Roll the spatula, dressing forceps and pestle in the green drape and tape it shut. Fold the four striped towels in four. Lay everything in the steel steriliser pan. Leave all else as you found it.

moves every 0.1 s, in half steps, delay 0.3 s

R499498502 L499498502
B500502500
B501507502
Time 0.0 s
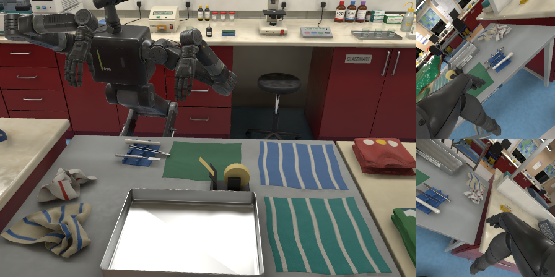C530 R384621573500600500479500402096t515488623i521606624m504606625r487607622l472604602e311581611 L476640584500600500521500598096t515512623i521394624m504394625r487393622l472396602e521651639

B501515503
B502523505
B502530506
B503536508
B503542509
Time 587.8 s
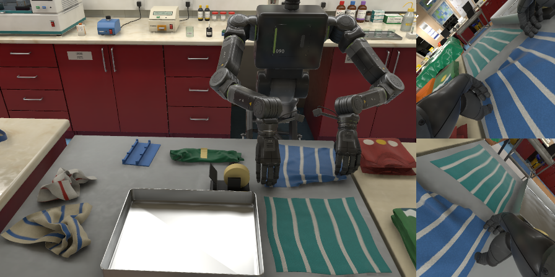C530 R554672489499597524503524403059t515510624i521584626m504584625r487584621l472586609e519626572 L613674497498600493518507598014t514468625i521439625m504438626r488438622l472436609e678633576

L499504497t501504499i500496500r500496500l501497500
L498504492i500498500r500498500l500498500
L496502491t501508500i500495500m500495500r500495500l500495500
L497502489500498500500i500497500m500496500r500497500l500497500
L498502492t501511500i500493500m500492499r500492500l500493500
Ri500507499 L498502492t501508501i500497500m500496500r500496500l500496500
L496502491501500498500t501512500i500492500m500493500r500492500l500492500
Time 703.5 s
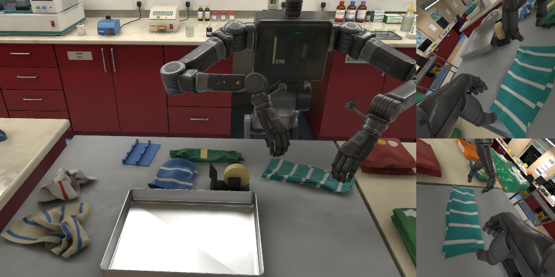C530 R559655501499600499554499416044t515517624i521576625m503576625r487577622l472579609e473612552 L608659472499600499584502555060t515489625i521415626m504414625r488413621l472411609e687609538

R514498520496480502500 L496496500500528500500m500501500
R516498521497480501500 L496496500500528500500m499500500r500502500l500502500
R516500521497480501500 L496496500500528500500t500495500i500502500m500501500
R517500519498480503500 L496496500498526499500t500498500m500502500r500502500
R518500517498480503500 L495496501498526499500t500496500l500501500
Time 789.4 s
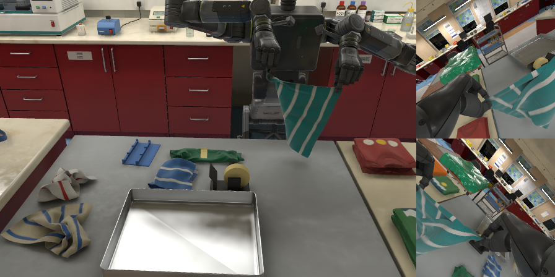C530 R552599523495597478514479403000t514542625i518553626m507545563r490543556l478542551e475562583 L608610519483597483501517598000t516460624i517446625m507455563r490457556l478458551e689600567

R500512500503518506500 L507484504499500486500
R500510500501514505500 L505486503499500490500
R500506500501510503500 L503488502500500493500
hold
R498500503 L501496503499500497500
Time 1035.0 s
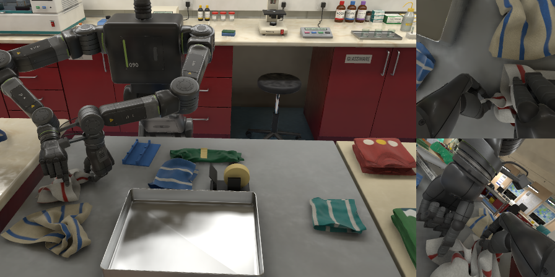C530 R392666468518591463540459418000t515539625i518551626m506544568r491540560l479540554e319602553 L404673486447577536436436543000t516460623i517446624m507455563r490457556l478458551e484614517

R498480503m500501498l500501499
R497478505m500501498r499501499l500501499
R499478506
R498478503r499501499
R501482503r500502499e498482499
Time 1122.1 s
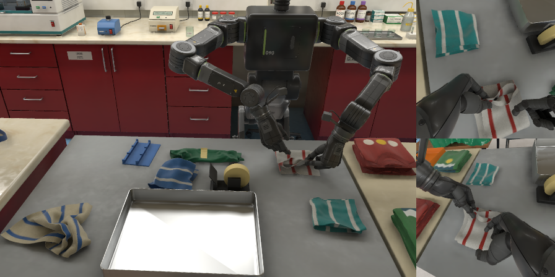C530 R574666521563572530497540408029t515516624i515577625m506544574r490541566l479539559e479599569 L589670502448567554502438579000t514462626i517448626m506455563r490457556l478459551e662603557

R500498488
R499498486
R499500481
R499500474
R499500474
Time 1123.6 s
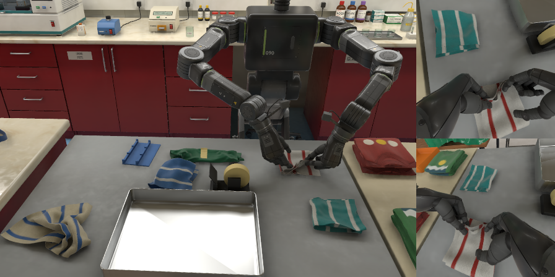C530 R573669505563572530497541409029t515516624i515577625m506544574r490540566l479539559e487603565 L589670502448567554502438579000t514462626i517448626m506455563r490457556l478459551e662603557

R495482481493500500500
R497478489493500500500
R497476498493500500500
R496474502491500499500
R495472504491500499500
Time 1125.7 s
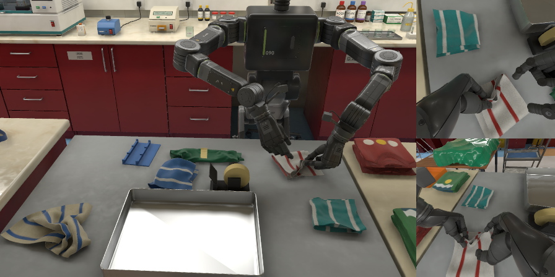C530 R570655499562576518497526403030t515516624i515578625m506544574r490540566l479539559e483596566 L589670502447566553501438579000t514462626i517448626m506455563r490457556l478459551e662603557

R486482508491500504500 L504500493503486499500
R486482508492500502500 L503500495502490501500
R486484508492498502500 L501498498500494500500
R487482506494498503500t500499500 L502498501500496500500i503518493
R489484507493498505500 Lt502484494i502513495m500501503r500501502l500500501
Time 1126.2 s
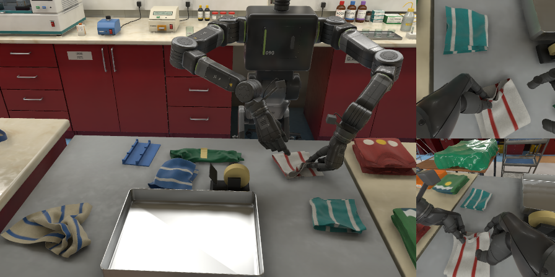C530 R567652500560579513496519402031t515515624i515579625m506544574r490540566l479539559e479593568 L590671499441565547490436576000t514462626i517448626m506455563r490457556l478459551e662603557

R488484509493500505500 L502498501500498500500t501491497i500506498m500501506r500501504l501502506
R488486509492500502500 L500498500500498500500t500501498i498494500m500502508r500503507l501502505
R488486509492500502500t500499500i500501500 L500498500500498500500t501494498i500498501m500501508r500502507l500501506
R486486508494500503500 L500498500500498500500t501498498i499493500m500500506
R488486509493500505500e488486509 L502498501500496500500t501496498i500497499l500500502
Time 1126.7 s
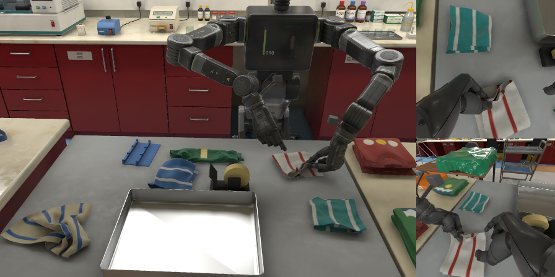C530 R564649501558581509497514401032t515515624i515579625m506544574r490540566l479539559e476592570 L590671498439565545488436576000t514463626i517449625m506456566r490458558l478459553e663603557

R488486509493500505500 L501496498t501503498i499492497r500500502l501500501
R488486509493500505500 L503496495t500502499i499495498
R488488509493500505500 L503496488t500508500i499492499
R490488510493500505500t500499500i500501500 L504498481t500508501i499494501
R490488510494500503500 L503498479t500511501i499493502
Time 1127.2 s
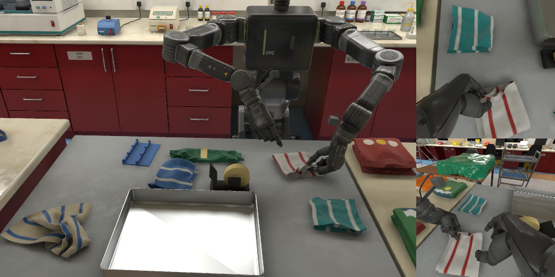C530 R561646503555583504496507400033t515514624i515580625m506544574r490540566l479539559e473589573 L590671498438565544486436575000t515461624i516443625m506457574r490460565l479461559e663603557

R490488510494500503500 L505498475497500501500t500507501
R490488510493500505500 L504496472494500499500t500507501i500495501e476498493
R490488510493500505500 L504494472492500498500t500502500i500498500e477496491
R490488510493500505500 L504488477489502498500t500505500i500495500e487492495
R490490510493500505500 L503484483485506498500t500501500i500499500
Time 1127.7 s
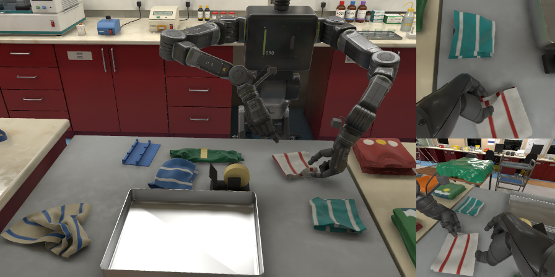C530 R558644505552585499496501400034t515513624i515580625m506544574r490540566l479539559e470589575 L591671493438565544487436576014t515474624i515433625m506457575r490460566l479461559e659605556

R491488511493500505500 L504472486480508498500t500505500i500495500
R490490510494500506500t500499500i500501500 L505466491480510498500t500502500i500498500
R490488510493500505500 L504464498480510498500t500504500i500496500
R491490511494500503500 L503466502480510498500t500502500i500499500
R490490513494500503500 L502468504479510500500t500504500i500497500
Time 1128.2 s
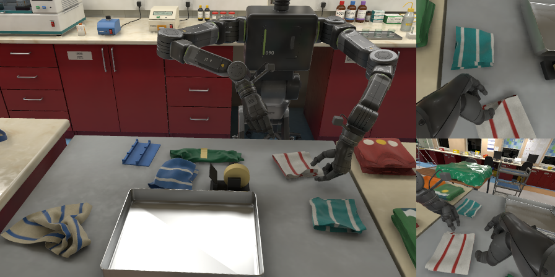C530 R554641507548587493496494400034t515513624i515580625m506544574r490540566l479539559e466588578 L592667486441571538489446583023t515480625i515427626m506457575r490460566l479461559e659601555

R489492512493500505500 L503468506479510500500t500502500
R490490513493500505500 L503470511479510500500t500503500i500497500
R491492511493500505500 L503468511480510498500
R492492509495500504500 L502472513482510499500i500498500
R492494509495500504500 L502476513486508501500t500502500
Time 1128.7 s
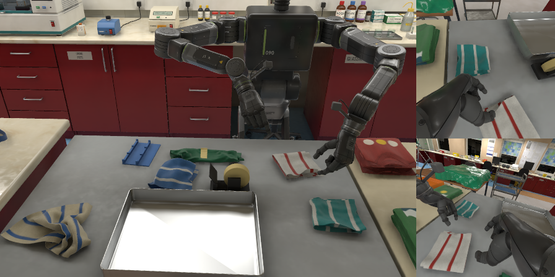C530 R552639508545588488496488401035t515512624i515581625m506544574r490540566l479539559e464588580 L592661486445577531495460591029t515483625i515423626m506457575r490460566l479461559e664598557

L502482513490506501500
R499496506496500502500 L501484510493504500500
L500490507496502500500
R498498503
hold
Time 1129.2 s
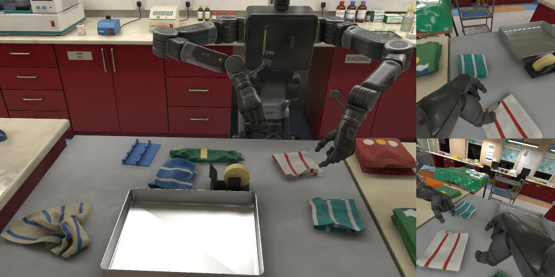C530 R550638510542589484497484401035t515512624i515581625m506544574r490540566l479539559e462588582 L593655488447581524502473596032t515486625i515421626m506457575r490460566l479461559e671595559

hold
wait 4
R503498502
hold
hold
hold
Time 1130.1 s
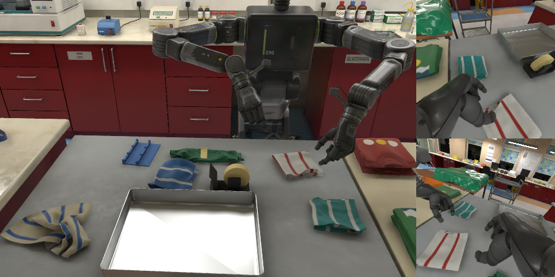C530 R549638511542589483497483402035t515512624i515581625m506544574r490541566l479539559e462588583 L593654489447582523503474597033t515486625i515421626m506457575r490460566l479461559e672594560

B501500500
B509500501
R499498502 B522500502
B533500503
B538500503
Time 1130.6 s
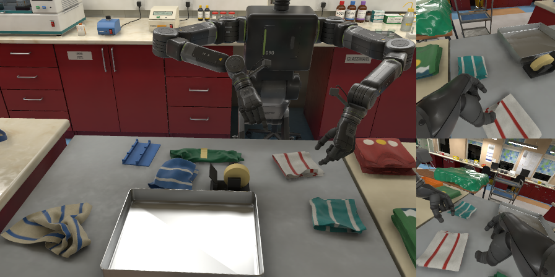C530 R550638510542589483497483402035t515512624i515581625m506544574r490540566l479539559e462588582 L593654489447582523503475597033t515486625i515421626m506457575r490460566l479461559e672594560

B535501503
B524501503
B510500501
L503488515
hold
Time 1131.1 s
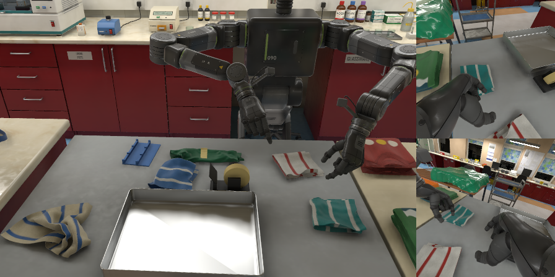C530 R550639491542589484498484401035t515512624i515581625m506544574r490541566l479539559e462588565 L594655470447582523502474596033t515486625i515421626m506457575r490460566l479461559e672594544

hold
hold
hold
hold
hold
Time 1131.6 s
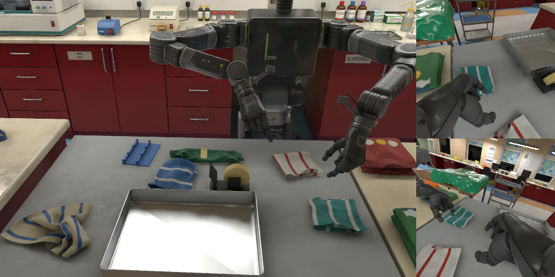C530 R550638492542589483498482402035t515512624i515581625m506544574r490541566l479539559e462588563 L594654471447582522502475597033t515486625i515421626m506457575r490460566l479461559e672594543

hold
hold
hold
R507500504502498501500t500499500i500501500 L505494503498500499500
R515502511t500497500i500503500 L513488505494500499500i500499500
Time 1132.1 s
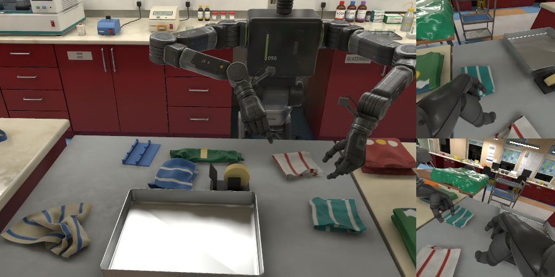C530 R550638492542589483498483402035t515512624i515581625m506544574r490541566l479539559e462588563 L594654471447582522502475597033t515486625i515421626m506457575r490460566l479461559e672594542

R525504517502496504500 L523480509490500497500
R532506521505494507500i500502500 L531476511486502496500i500499500
R540510523507492508500t500497500i500502500 L539470513482502494500
R545516526508492509500i500502500 L544466516481502493500t501501500i500499500
R547520527508492509500t500496500i500504500 L544462520479502492500
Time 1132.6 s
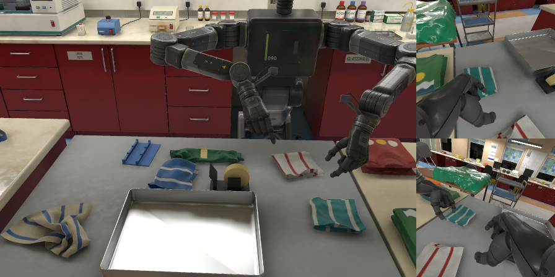C530 R554639494541590486500484401039t515510624i515584625m506544574r490541566l479539559e463588561 L597652471448584519501479598033t515487625i515420626m506457575r490460566l479461559e675593544

R545522526508492509500i500503500e540494467 L541462521478502494500t500501500i500499500
R543524525509492508500t500496500i500504500 L540464523478502494500
R542524524508492507500 L539462525479502492500t500501500i500499500
R540528523507492508500t500497500i500503500 L538462526479502492500e542480540
R538532522505494507500t500497500i500503500 L535462527480500491500t500501500i500499500e536486537
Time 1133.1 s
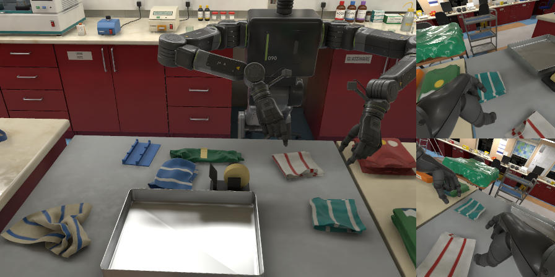C530 R564644500534594495508492401045t515506625i515588625m506544574r490541566l479539559e471588554 L608644475453588504502496600035t515487625i515419626m506457575r490460566l479461559e686588551

R538534522504494505500t500498500i500502500 L531464530480498491500e537490540
R536538521502494504500t500498500i500502500 L530464531481498489500t500501500i500499500
R533540519502494504500 L528462535483498490500
R531544518502496504500t500498500i500502500 L527462537483498490500t500502500i500499500
R524546514502496504500i500501500 L528462539484498488500t500501500i500499500
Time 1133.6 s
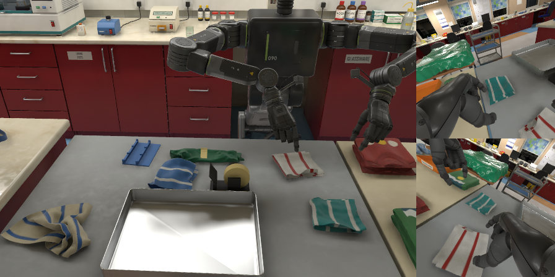C530 R575653505528596502515497401052t515501625i515592625m506544574r490541566l479539559e481590547 L618635481461591487502515599036t515488625i515418626m506457575r490460566l479461559e697585563

R519546511502496504500e525522489 L525464540484498488500
R512542507e518520492 L520468537484498491500
R507536504e512518495 L515472534486498492500t500501500i500499500
R502530504e507524500 L510478527491500492500
R501520503e504516500 L505482519494500494500
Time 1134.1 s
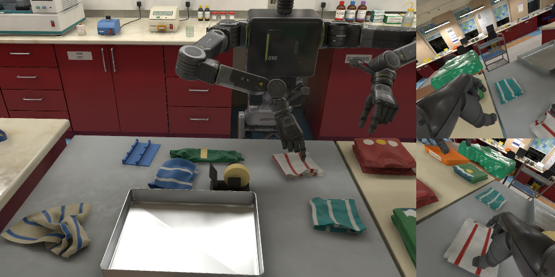C530 R580664508525597505518500402054t515500625i515594625m506544574r490541566l479539559e487596544 L625627489469591474502528596038t515490625i515417626m506457575r490460566l479461559e703584571

R499510502 L503492511497500498500
hold
hold
hold
hold
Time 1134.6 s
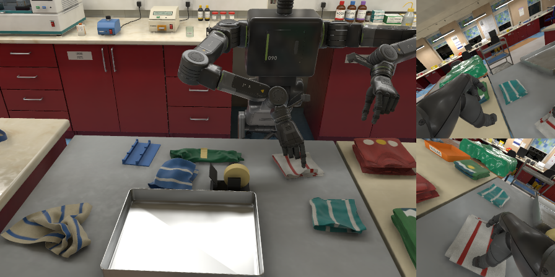C530 R581670509525597505518500402054t515500625i515594625m506544574r490541566l479539559e489600544 L627623493473591468503534594039t515490625i515416626m506457575r490460566l479461559e706584577

hold
L495496504
R496496502
hold
L496498502
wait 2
R499500502
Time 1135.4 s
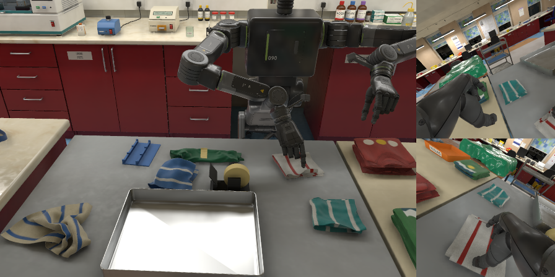C530 R581669509525597505518500402054t515500625i515594625m506544574r490541566l479539559e489600544 L627623493473591468503534594039t515490625i515416626m506457575r490460566l479461559e707584577

R499508502
R501516503
R502522501
R503520502
R502514504
R501508503
